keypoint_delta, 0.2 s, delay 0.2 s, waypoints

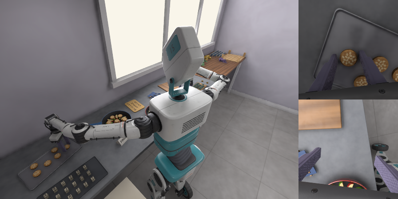R 339 680 1131, -1 100 1, 44 1 -90, 128. L -600 840 616, 0 100 -1, 3 -1 -100, 52. Base. Camera 1718, 0 57 82, 100 0 0

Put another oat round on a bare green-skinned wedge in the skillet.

R501500500500500499500500499 L500500500500500505500500496 B500500500
